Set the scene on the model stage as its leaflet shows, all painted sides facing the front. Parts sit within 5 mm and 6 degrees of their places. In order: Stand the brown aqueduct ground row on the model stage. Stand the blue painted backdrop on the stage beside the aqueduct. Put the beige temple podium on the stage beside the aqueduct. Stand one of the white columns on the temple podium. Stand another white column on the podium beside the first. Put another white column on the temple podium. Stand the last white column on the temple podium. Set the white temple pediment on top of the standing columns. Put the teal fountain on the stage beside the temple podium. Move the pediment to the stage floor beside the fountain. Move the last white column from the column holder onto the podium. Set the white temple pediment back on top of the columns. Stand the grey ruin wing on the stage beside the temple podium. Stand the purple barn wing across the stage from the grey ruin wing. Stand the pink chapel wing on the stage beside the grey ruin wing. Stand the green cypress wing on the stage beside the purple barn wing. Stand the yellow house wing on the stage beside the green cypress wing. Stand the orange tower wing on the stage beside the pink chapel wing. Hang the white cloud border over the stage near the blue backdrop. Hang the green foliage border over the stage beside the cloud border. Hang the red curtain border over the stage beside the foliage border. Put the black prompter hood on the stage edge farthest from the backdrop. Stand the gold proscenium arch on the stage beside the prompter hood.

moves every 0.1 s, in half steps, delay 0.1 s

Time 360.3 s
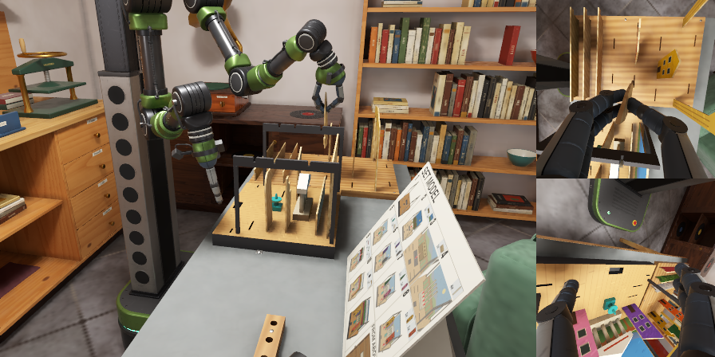C522 R468602501511583555482447583126t500425645i512574646m488574646e417578554 L549565568497596529597510476000t500508643i512494646m488494646e484552610

L454386442497506495500
L447394433494504497500
L441414420494502499500
L435438409492500501500
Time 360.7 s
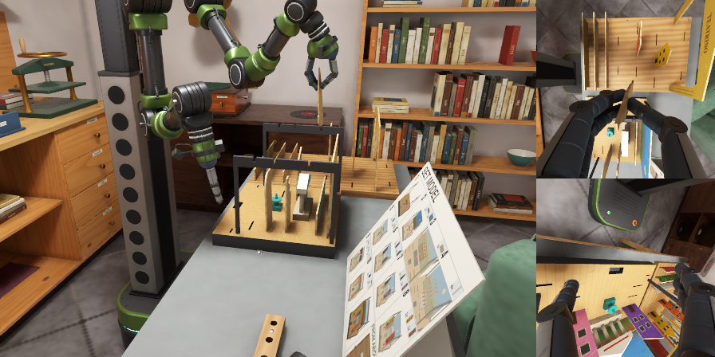C522 R468602501511583555482447583126t500425645i512574646m488574646e417578554 L541546557500596527596507472000t500508643i512494646m488494646e484543600

L430476404491498503500
L425512406491496503500
L429554422495492505500
L436586444499492506500
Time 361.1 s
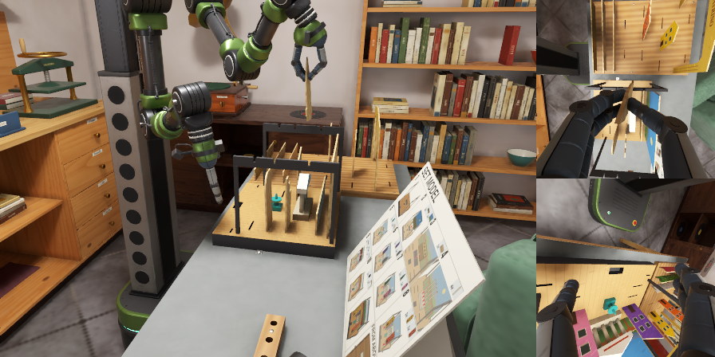C522 R468602501511583555482447583126t500425645i512574646m488574646e417578554 L529542540499597523596507473000t500508643i512494646m488494646e478539592

L446612470503490505500
L454622485504492503500
L458628496506492501500
L463628503506492499500
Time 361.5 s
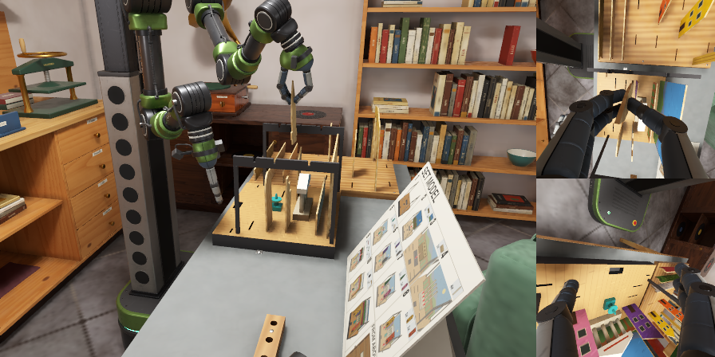C522 R468602501511583555482447583126t500425645i512574646m488574646e417578554 L520561534495597524597510479000t500508643i512494646m488494646e472545594

L469628505506494499500
L475624506506494499500
L483610506
L491592505502498498500
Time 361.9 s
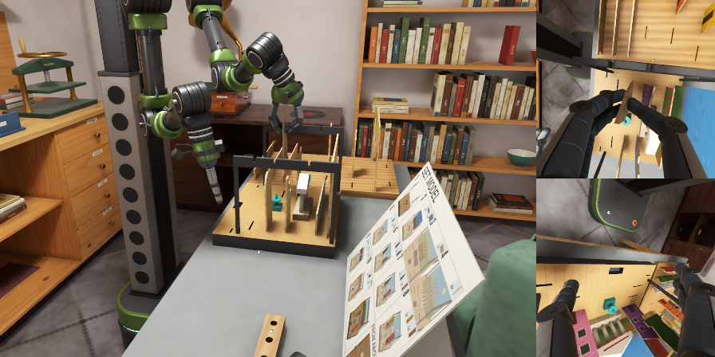C522 R468602501511583555482447583126t500425645i512574646m488574646e417578554 L515583534494596528598511483000t500508643i512494646m488494646e467551598

L495568503
L498546502t500477487m500521488
L498526502
hold
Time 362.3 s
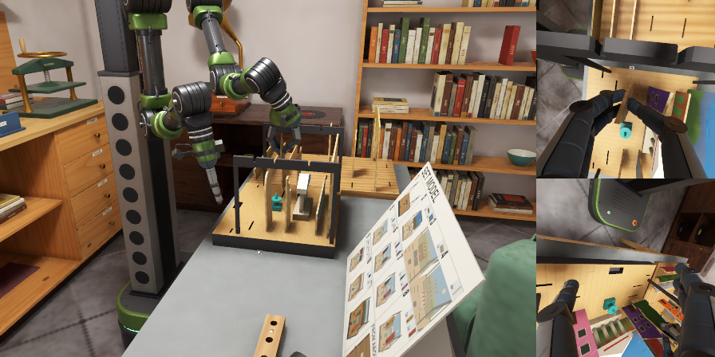C522 R468602501511583555482447583126t500425645i512574646m488574646e417578554 L514595534495595529598511484000t500508643i512494646m488494646e467553600

hold
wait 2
L498498502
L496498497
L495500495
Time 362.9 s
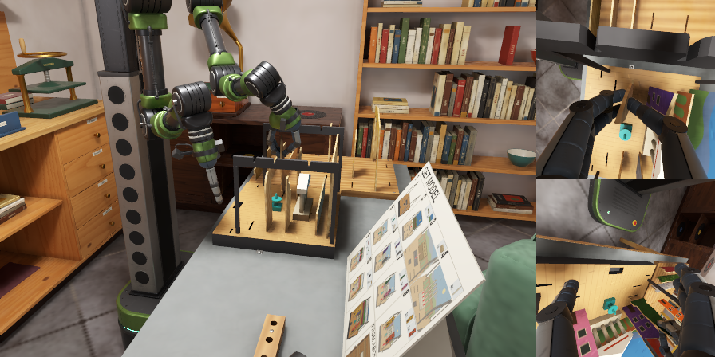C522 R468602501511583555482447583126t500425645i512574646m488574646e417578554 L514596534495596529598510484000t500508643i512494646m488494646e466553600

L496502497
L498506502
L499506504
L497506504
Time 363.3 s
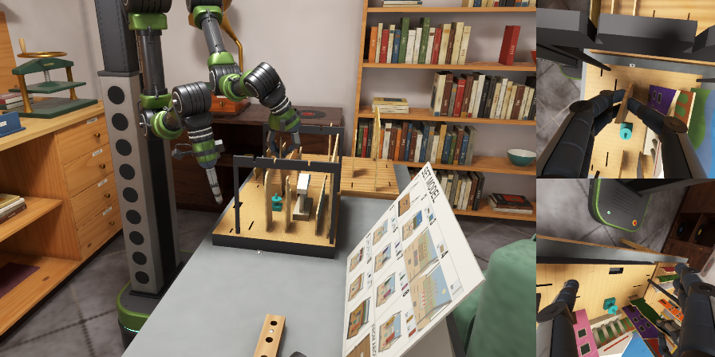C522 R468602501511583555482447583126t500425645i512574646m488574646e417578554 L514597533495596529598510483000t500508643i512494646m488494646e466552600

L498504502
hold
hold
L500500502
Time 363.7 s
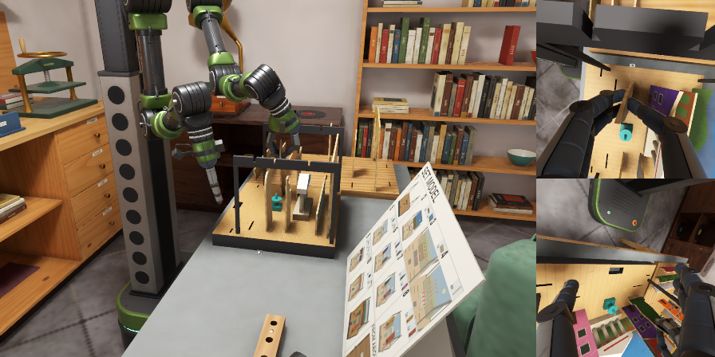C522 R468602501511583555482447583126t500425645i512574646m488574646e417578554 L514598533495596529598510483000t500508643i512494646m488494646e466552600

L500502502
L500506502
L498508502
L497510504
L497512504
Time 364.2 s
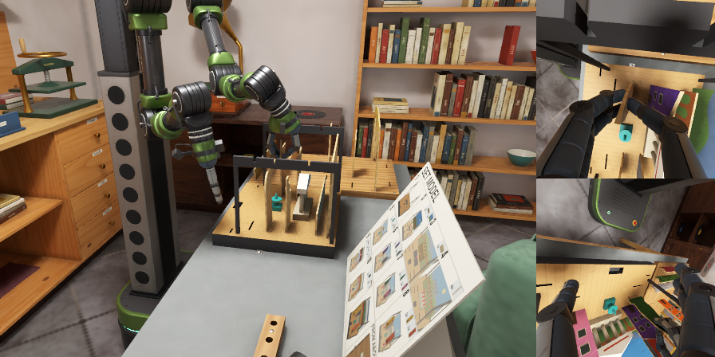C522 R468602501511583555482447583126t500425645i512574646m488574646e417578554 L514599533495596529598510483000t500508643i512494646m488494646e466552600

L497514504
L498514502i500521488m500522487
L498512502
L498512502
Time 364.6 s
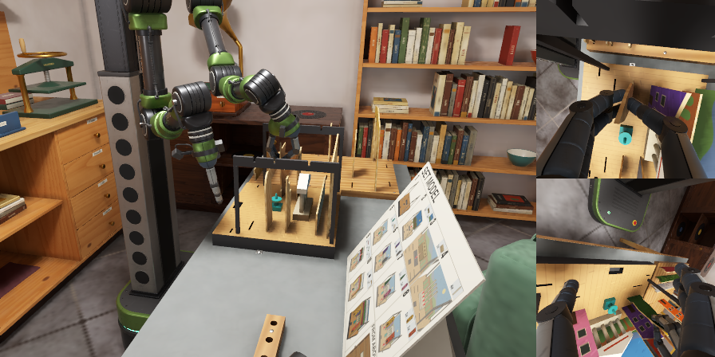C522 R468602501511583555482447583126t500425645i512574646m488574646e417578554 L514601533495596529598510484000t500508643i512494646m488494646e466552600

L497498504
hold
L497496504
hold
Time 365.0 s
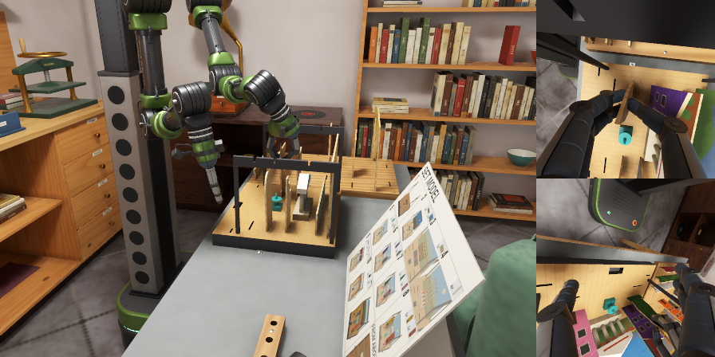C522 R468602501511583555482447583126t500425645i512574646m488574646e417578554 L514601533495596529598510484000t500509644i512494646m488494646e466553600

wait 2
Lt500487494i500512494m500512494
L498496502t500499500i500501500m500501500
Lt500501500i500499500m500499500
Lt500502500i500497500m500497500
